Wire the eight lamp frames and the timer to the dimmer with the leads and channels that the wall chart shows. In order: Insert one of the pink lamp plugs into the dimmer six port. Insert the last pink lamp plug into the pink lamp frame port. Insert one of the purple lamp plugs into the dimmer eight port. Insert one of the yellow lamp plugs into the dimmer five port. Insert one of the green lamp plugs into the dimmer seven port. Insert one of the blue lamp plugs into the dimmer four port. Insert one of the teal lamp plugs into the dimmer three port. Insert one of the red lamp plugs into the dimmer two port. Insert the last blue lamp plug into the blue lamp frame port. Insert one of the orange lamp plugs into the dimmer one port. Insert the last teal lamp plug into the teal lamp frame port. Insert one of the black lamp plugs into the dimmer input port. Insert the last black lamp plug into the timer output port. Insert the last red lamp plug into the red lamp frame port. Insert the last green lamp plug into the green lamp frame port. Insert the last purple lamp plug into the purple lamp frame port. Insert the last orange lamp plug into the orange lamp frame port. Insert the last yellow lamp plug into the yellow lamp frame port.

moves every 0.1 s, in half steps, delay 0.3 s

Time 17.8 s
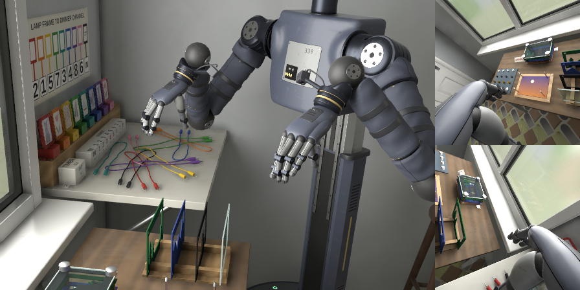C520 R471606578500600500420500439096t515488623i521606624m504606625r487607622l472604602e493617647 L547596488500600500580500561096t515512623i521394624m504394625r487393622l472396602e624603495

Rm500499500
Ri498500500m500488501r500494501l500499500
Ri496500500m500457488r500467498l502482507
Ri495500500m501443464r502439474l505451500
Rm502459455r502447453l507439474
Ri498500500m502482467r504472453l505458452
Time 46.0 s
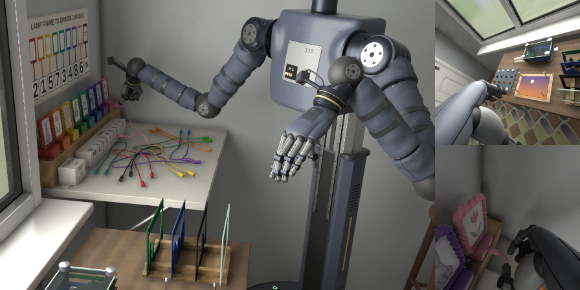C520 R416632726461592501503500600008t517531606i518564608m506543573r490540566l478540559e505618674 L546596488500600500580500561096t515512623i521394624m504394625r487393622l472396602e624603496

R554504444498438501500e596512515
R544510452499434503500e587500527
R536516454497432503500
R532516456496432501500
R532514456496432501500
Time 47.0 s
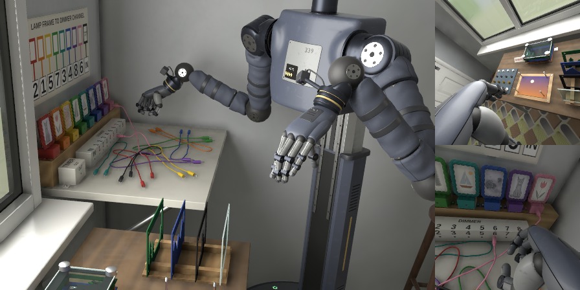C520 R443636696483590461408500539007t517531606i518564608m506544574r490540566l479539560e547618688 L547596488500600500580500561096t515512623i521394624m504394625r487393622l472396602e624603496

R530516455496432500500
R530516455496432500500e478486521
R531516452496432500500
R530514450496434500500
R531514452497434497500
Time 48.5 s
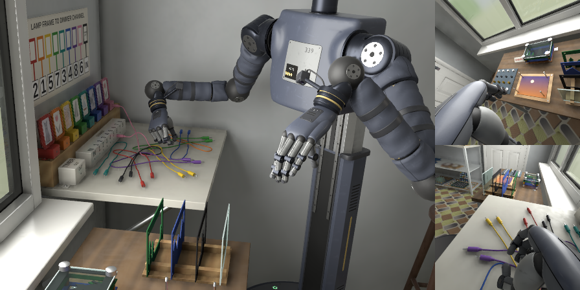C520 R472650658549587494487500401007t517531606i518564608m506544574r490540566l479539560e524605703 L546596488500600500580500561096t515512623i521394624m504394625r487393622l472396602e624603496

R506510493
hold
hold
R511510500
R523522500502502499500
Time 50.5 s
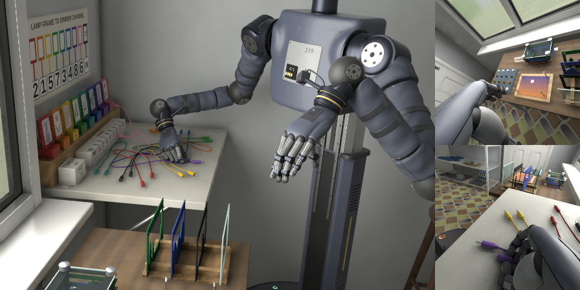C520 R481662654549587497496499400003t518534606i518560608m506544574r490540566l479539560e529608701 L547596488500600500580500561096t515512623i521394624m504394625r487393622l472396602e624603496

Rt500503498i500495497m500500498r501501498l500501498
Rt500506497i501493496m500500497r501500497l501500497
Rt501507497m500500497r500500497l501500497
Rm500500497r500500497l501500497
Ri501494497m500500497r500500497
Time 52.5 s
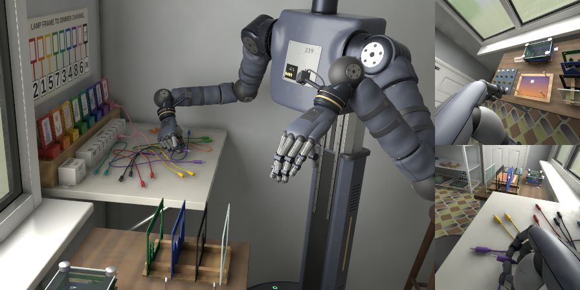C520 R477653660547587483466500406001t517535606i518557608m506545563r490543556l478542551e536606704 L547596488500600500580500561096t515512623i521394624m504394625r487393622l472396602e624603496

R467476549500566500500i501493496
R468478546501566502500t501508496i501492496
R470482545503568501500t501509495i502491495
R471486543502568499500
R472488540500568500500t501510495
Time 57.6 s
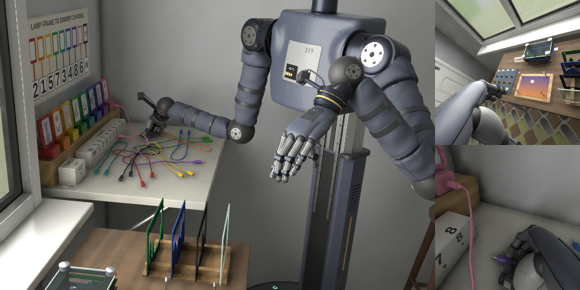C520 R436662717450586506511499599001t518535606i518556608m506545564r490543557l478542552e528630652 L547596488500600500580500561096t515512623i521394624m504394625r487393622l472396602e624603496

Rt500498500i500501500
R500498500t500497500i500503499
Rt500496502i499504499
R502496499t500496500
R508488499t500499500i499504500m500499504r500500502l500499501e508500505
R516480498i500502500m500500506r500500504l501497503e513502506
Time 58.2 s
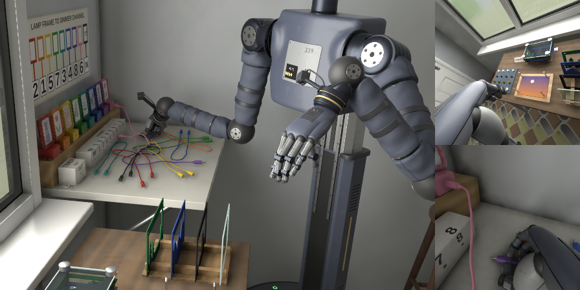C520 R436662717450586506511499599005t517532606i518559608m506545564r490543557l478542552e528630652 L547596488500600500580500561096t515512623i521394624m504394625r487393622l472396602e624603496

R522472496m500500506r500498506l501498505e515502501
R523468498499500498500m500500506r500499504l500499504
R518474497m500499504l500499503
R512486498m500499503r500500502l500500502
R504494500
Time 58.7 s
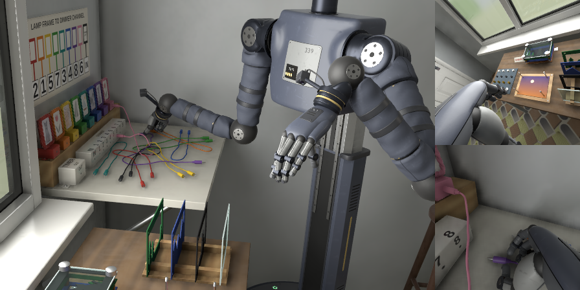C520 R439657717450586506511499599008t517530606i518563608m506544570r490541562l479539556e532630652 L547596488500600500580500561096t515512623i521394624m504394625r487393622l472396602e624603496

Rm500500501l501500502
R500500500r500499501
Rl500500501
R500500500r500499501
R501500502500494500500
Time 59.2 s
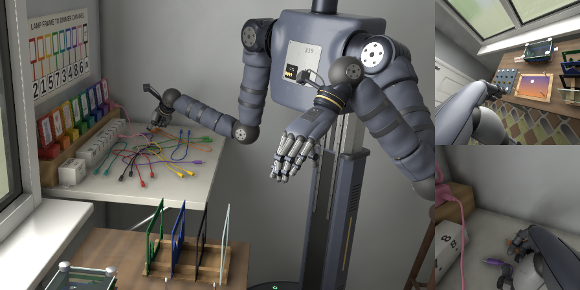C520 R441654716451587506511500599008t517530606i518563608m506543574r490541565l479538559e533630652 L547596488500600500580500561096t515512623i521394624m504394625r487393622l472396602e624603496

R500500506500488500500
R500502511499480503500
R500504513499476503500
R502502510500478500500
R500500506500484500500
R500500504500492500500
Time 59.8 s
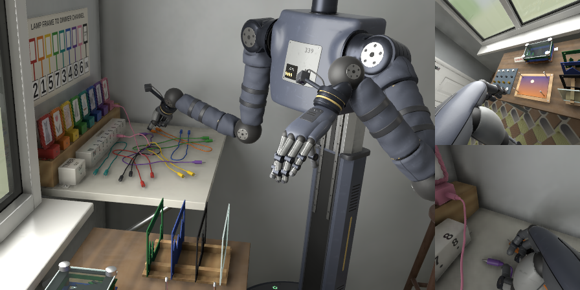C520 R441654718450586500500500600008t517530606i518563608m506543574r490540566l478539560e537630657 L547596488500600500580500561096t515512623i521394624m504394625r487393622l472396602e624603496

hold
hold
hold
R490512497500504500500
R479522495500506500500
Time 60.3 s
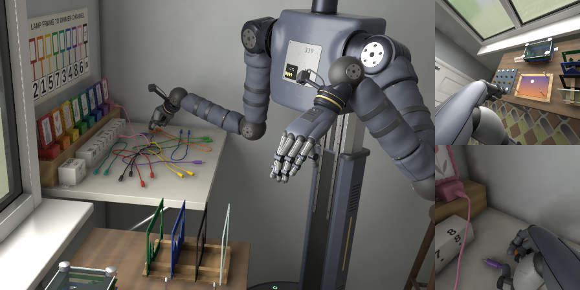C520 R441654719450586495490500600008t517530606i518563608m506543574r490540566l478539560e539629661 L547596488500600500580500561096t515512623i521394624m504394625r487393622l472396602e624603496

R473530495500508500500
R476532498500506500500
R485528499500504500500
R494518500
R500510500
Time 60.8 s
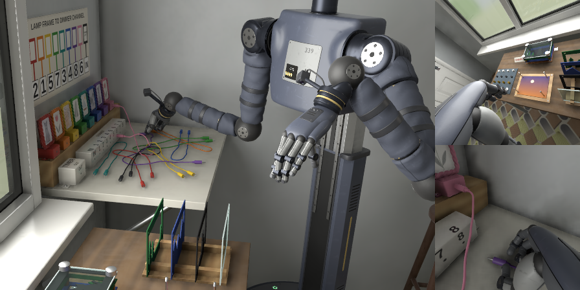C520 R436661718450587497495500600008t517530606i518563608m506543574r490540566l478539560e534630658 L546596488500600500580500561096t515512623i521394624m504394625r487393622l472396602e624603496

hold
hold
hold
Rl501501500
hold
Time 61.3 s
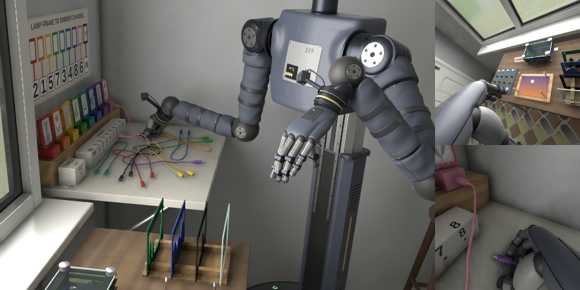C520 R436663718450586498496500600007t518531606i518563608m506543574r490540566l478539560e533630657 L547596488500600500580500561096t515512623i521394624m504394625r487393622l472396602e624603496

Rt500505500i500495500
hold
Ri501495500
Rt500499500i501495500
Ri500498499
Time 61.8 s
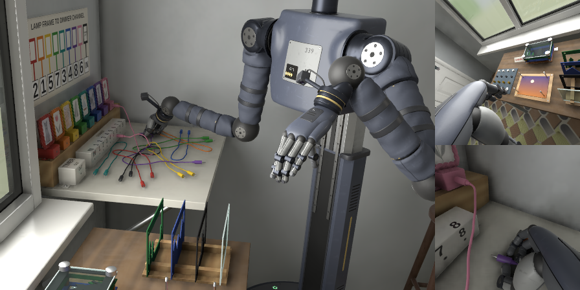C520 R436663718450586498496500600003t518534606i518560608m506543574r490540566l479539559e533630657 L547596488500600500580500561096t515512623i521394624m504394625r487393622l472396602e624603496

Rt500503498i501495497m500500498r500500498l500500498
Rt500508496i501493496m500500497r500500497
Rm500500497r500500497l500500497
Rt500507497m500500497r500500497
Rm500500497r500500497l501501498
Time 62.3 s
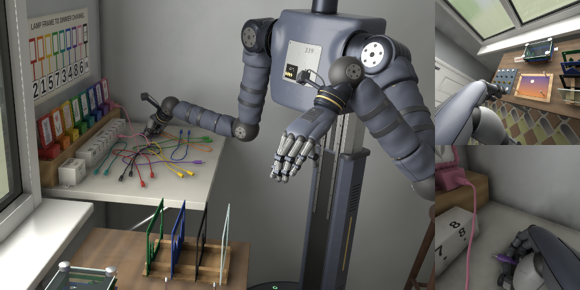C520 R436663718450587498496500600001t518534606i519556607m506543572r490540564l479540558e533630657 L547596488500600500580500561096t515512623i521394624m504394625r487393622l472396602e624603496

Rm500500497r500500497l501501498
Rm500500497r500500497l500501498
hold
Rm500500497r500501497l500500498
hold
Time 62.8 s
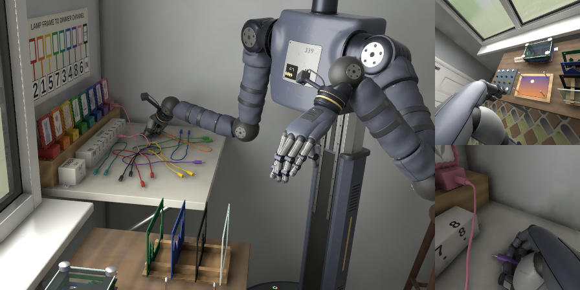C520 R436663718450587498496500600000t518535606i519556607m506544568r490540560l479541554e533630657 L547596488500600500580500561096t515512623i521394624m504394625r487393622l472396602e624603496

Rm500500497l500501498
hold
Rm500501498r500501499l500501499
R500500500t501508497i502492497l500500499
R500494500t501509496i502491496r500502499
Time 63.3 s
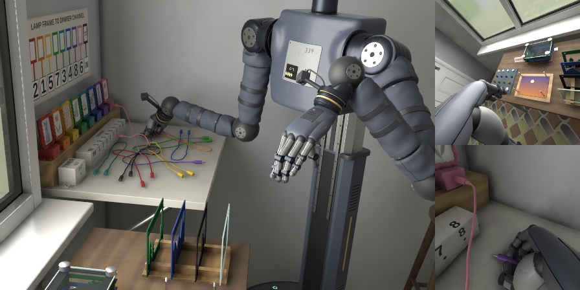C520 R436663718450586498496500600000t518535606i519556607m506544564r490541557l478542552e533630657 L547596488500600500580500561096t515512623i521394624m504394625r487393622l472396602e624603496

R497482499500502500500t501507497i501493497m500501500e498498505
R489464498499508498500t500505499i499495498e481498501
R481458494501514497500t500504499i500496498
R469472490501518497500
R460492491499518496500m500500501
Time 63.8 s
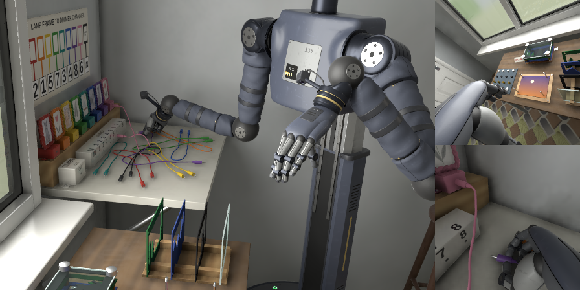C520 R435659718450587499499500600001t518535606i519556608m506545563r490543556l478542551e531629657 L547596489500600500580500561096t515512623i521394624m504394625r487393622l472396602e624603496

R463508497499512498500
R473516502500506500500r499500501
R484512502
R490506502
R496502500
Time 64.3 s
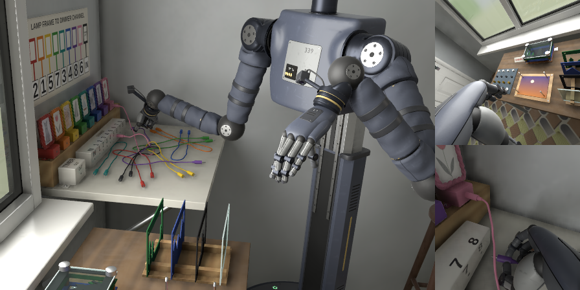C520 R426657717452588505511500599002t517534606i519556608m506545563r490543556l478542551e519628654 L546596488500600500580500561096t515512623i521394624m504394625r487393622l472396602e624603496

hold
hold
hold
R506498500
R515494499
R523488498
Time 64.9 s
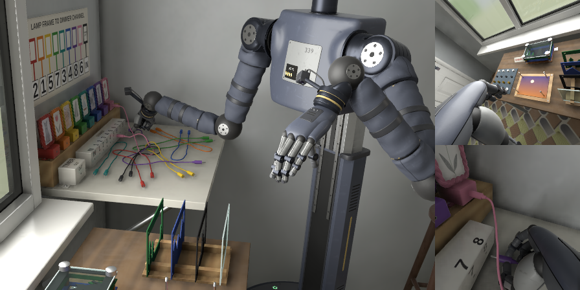C520 R425658717452588505511500599002t517534606i519556608m506545564r489543557l478542551e517627654 L547596488500600500580500561096t515512623i521394624m504394625r487393622l472396602e624603496

R529484498
R532478499
R530478501501500502500
R525500503
R518526502501500502500
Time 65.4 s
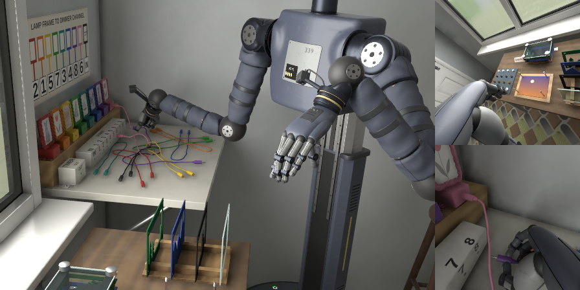C520 R431654717452588505511500599002t517534606i519556608m506545564r489543557l478542551e522629653 L547596488500600500580500561096t515512623i521394624m504394625r487393622l472396602e624603496

R513540500e523504500
R507538502501500502500
R503528501
R502516499
R500508500
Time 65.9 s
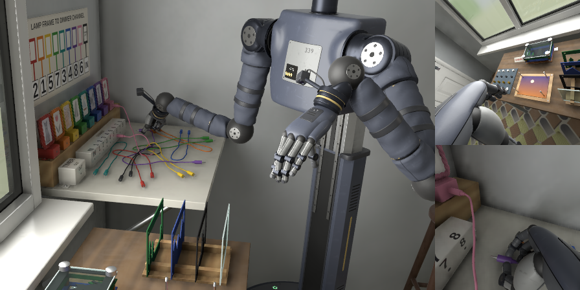C520 R436660717451587506511500599002t517534606i519556608m506545564r489543557l478542551e528630652 L547596488500600500580500561096t515512623i521394624m504394625r487393622l472396602e624603496

hold
hold
R500498500
Rt501504498
Rt500501499i500499499
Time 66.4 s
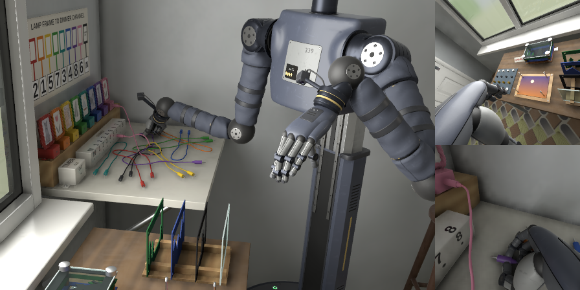C520 R436662717450587506511500599002t517534606i519556608m506545564r489543557l478542551e529630652 L547596488500600500580500561096t515512623i521394624m504394625r487393622l472396602e624603496

Rt500499500i500501500
Rt500498500i500502500
Rt500496502i500503500
Rt500495501i500504499
Rt500498500i499504500m500499502r500499502l500499501
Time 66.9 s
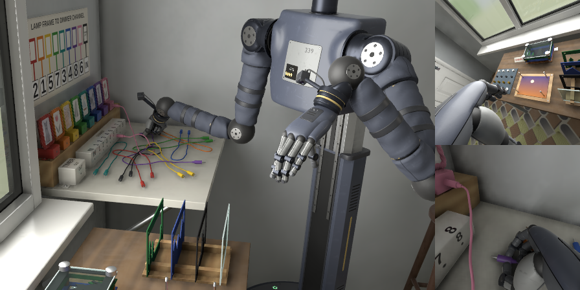C520 R436662717450587506511500599004t517533606i519558609m506545564r489543557l478542551e529630652 L547596488500600500580500561096t515512623i521394624m504394625r487393622l472396602e624603496

Rt500501499i499503500m500499505r500500503l501499504
Rm500500506r500498505l501497504
R500498500m500500506r500500504l501499505
Rm500499505r500501503l500500503
R500498500m500499504r500500502l500500503
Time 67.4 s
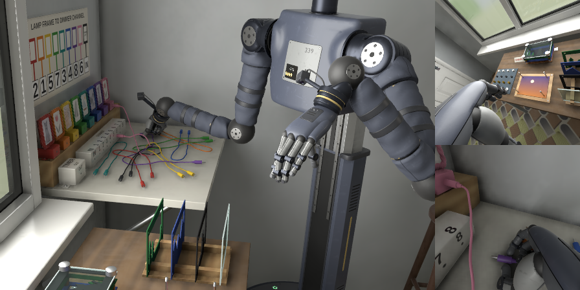C520 R436662717450587506511500599008t517531607i518563608m506544568r490542560l478540554e529630652 L547596488500600500580500561096t515512623i521394624m504394625r487393622l472396602e624603496

R502496499m500500502r500500502
R508488499m500500501
R515480499r500499501l501500501
R521472499
R523468498r500499501
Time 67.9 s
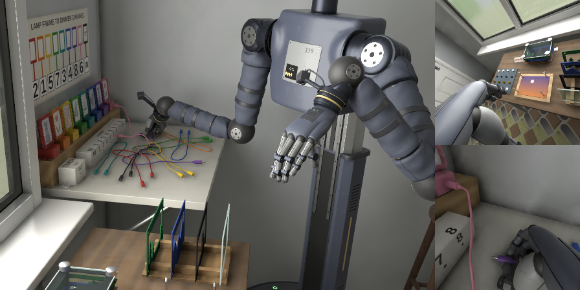C520 R436661717450587506511500599008t517531607i518564608m506544574r490542564l478539558e529630652 L547596488500600500580500561096t515512623i521394624m504394625r487393622l472396602e624603496

R518474497
R512484498r500499501
R506494500
hold
R500500500
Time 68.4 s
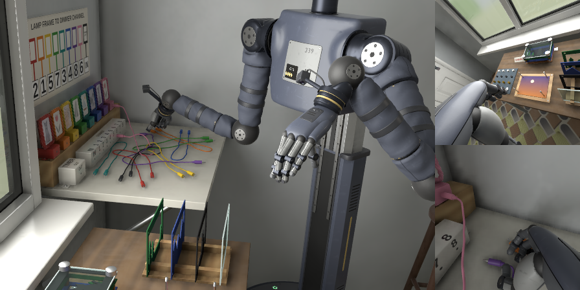C520 R441654716450587506511500599008t517531607i518564608m506543574r490541566l479539559e532630651 L547596488500600500580500561096t515512623i521394624m504394625r487393622l472396602e624603496

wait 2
R499500503500496500500
R500500504500490500500
R501502508500486500500
R501502508500484500500
R500502506500484500500
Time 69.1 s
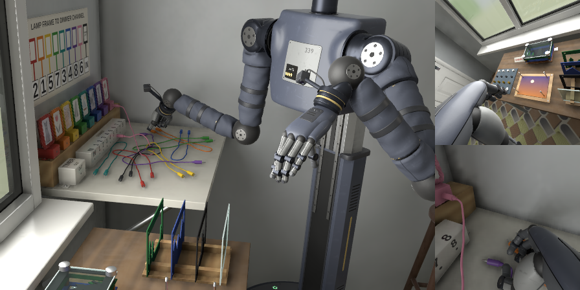C520 R441654717450587504508500600008t517531607i518564608m506543574r490540566l479539559e534630653 L547596488500600500580500561096t515512623i521394624m504394625r487393622l472396602e624603496

R502500506500488500500
R501500504500492500500
hold
hold
R489510498500504500500
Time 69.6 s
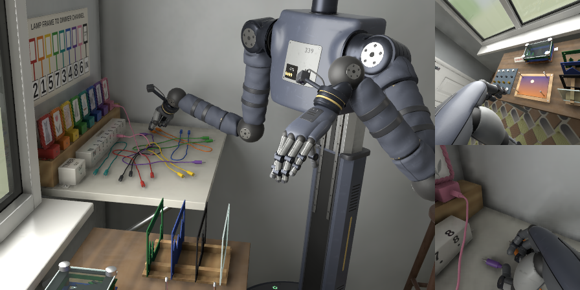C520 R442654718450587498496500600008t517531607i518564608m506543574r490540566l479539559e537630658 L547596488500600500580500561096t515512623i521394624m504394625r487393622l472396602e624603496

R478522498500508500500
R473530497498508501500
R478532498
R487528499500502500500e490498502
R494520500
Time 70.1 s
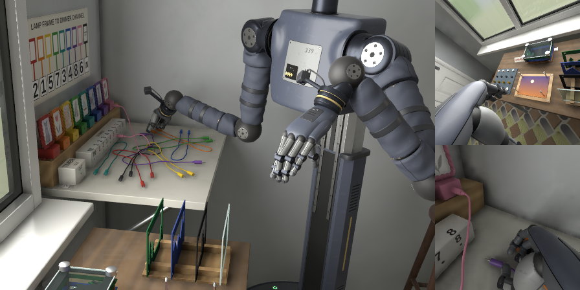C520 R438658718450587499499500600008t517531607i518564608m506543574r490540566l479539559e533630656 L547596488500600500580500561096t515512623i521394624m504394625r487393622l472396602e624603496

R499512503
R500504500
hold
hold
Rt501499500
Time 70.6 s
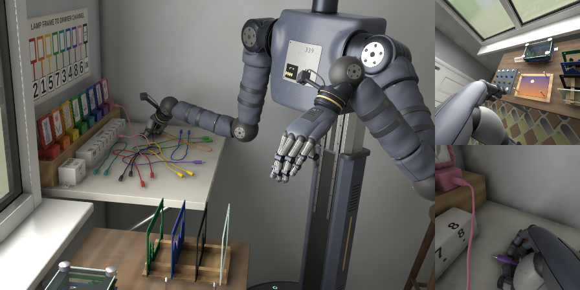C520 R436663718450587500500500600007t517531606i518563608m506543574r490540566l479539559e532630656 L547596488500600500580500561096t515512623i521394624m504394625r487393622l472396602e624603496

Ri500499499
Rt500503500i500496500
Rt499505500i500495500
hold
Rt500503500i501495500
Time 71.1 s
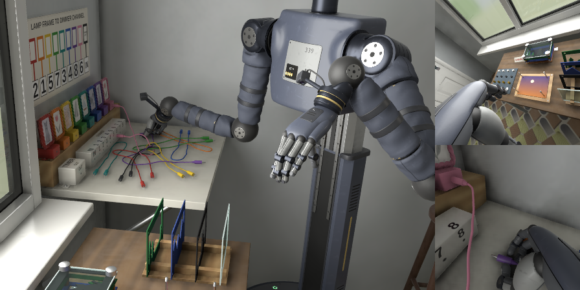C520 R436663718450587500500500600007t518531606i518562607m506543574r490540566l479539559e532630656 L547596488500600500580500561096t515512623i521394624m504394625r487393622l472396602e624603496

Rt500498500i500499500
Rt500501498i501496498m500500499r500500499
Rt500505497i501494497m500500497r500500497l500500497
Rt500507497i501493497l501500497
Rm500500497r500500497
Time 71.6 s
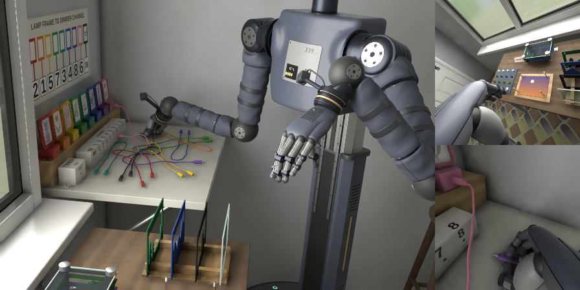C520 R436663718450587500500500600002t518533606i519558608m506543574r490540566l479539559e532630656 L547596488500600500580500561096t515512623i521394624m504394625r487393622l472396602e624603496

Ri501494497m500500497r500500497l501501498
Rm500500497l500500498
Rt501507497i501493497m500500497r500500497l500500498
Rm500500497l500500498
Rm500500497r500501497l500501498
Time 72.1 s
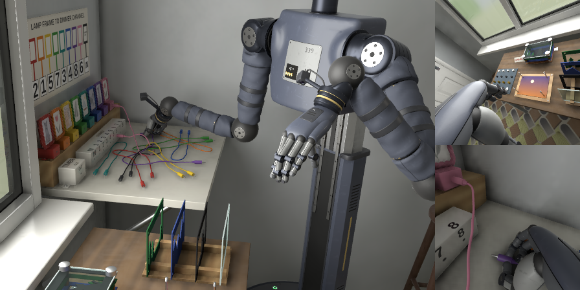C520 R436663718450587500500500600000t517535606i519557607m507544569r490540561l479540555e532630656 L547596488500600500580500561096t515512623i521394624m504394625r487393622l472396602e624603496

hold
Rm500501498r500501498l500501498
hold
hold
Rm500501499r500501499l500501499
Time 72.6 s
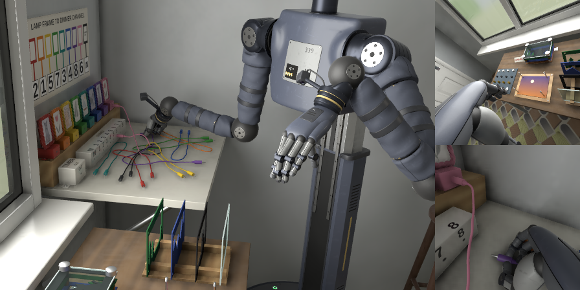C520 R436663718450587500500500600000t518535606i519556607m507544564r490541558l478540552e532630656 L547596488500600500580500561096t515512623i521394624m504394625r487393622l472396602e624603496

hold
R500500500t501509496i502492496r500502499
R500492500i502491496
R496478500500504500500t501508497i501492496
R487462499500508500500t501505498i500495497
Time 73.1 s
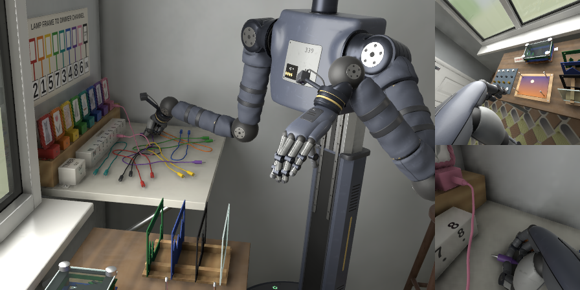C520 R436663718450587500500500600001t518535606i519556607m507545563r490542556l478542551e532630656 L547596488500600500580500561096t515512623i521394624m504394625r487393622l472396602e624603496

R477460496501512497500t500504499i500496498
R466476494500514496500t501504498
R459496494499512496500l501500501
R463512499499506498500
R475516501
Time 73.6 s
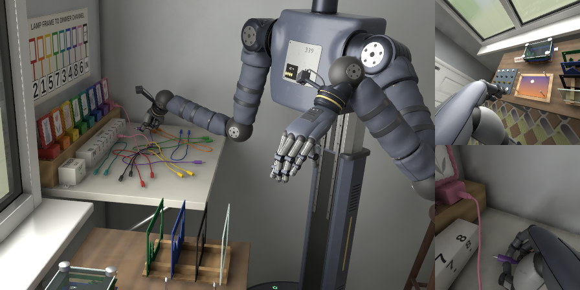C520 R431656717452587504508500600001t517535606i518557608m507545563r490543556l478542551e524629654 L547596488500600500580500561096t515512623i521394624m504394625r487393622l472396602e624603496

R486510503
R492502501
hold
hold
hold
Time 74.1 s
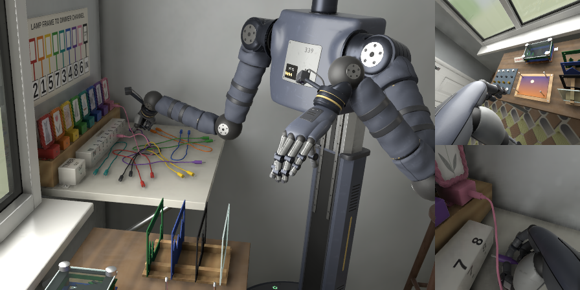C520 R425658717453588505511500599002t518534606i518557608m507545563r490543556l479542551e517627654 L547596489500600500580500561096t515512623i521394624m504394625r487393622l472396602e624603496

R494502500499510492500
R489502500499518485500
R485500499500514487500t500505498i501495498
R485500499499508492500
R488498502r499500500
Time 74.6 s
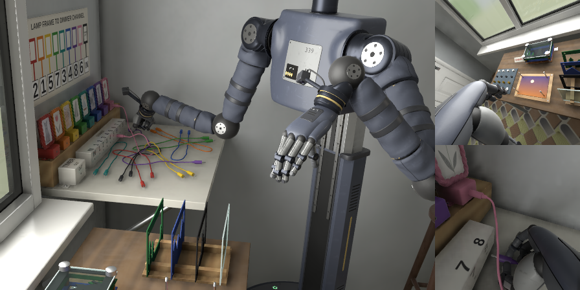C520 R424658717458590507518500598002t518534606i518557608m507545563r490543556l479542551e512626653 L547596489500600500580500561096t515512623i521394624m504394625r487393622l472396602e624603496

R492498501m500499501
Rt502506498i501494497
R494502500m499500500
Rt502507497i501493496m500501499
Rt503508497i502492496
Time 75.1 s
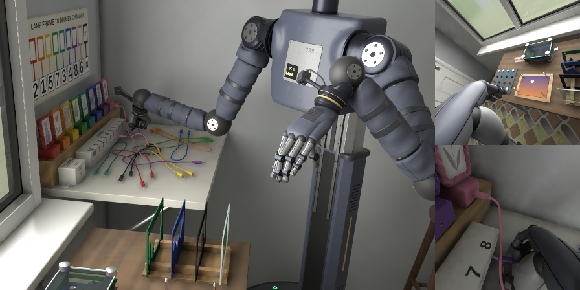C520 R422658717461592509521500598001t516535606i519556608m507545564r489543556l478542551e508624653 L547596488500600500580500560096t515512623i521394624m504394625r487393622l472396602e624603496

Rt503510496i502491495
R500502500l500500499
R506502498
R510502498
R513502500t502508496i501492496
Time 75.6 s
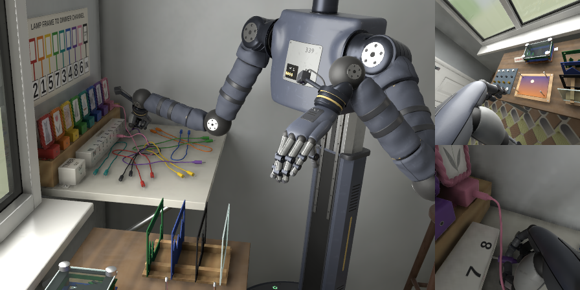C520 R422658717461592509521500598001t516535606i519556608m507545563r489543556l478542551e508624653 L547596488500600500580500561096t515512623i521394624m504394625r487393622l472396602e624603496

R510500498t501505498i500494498
Rt501504498i500495498
Rl500500501
hold
R498500501501502502500m500499501
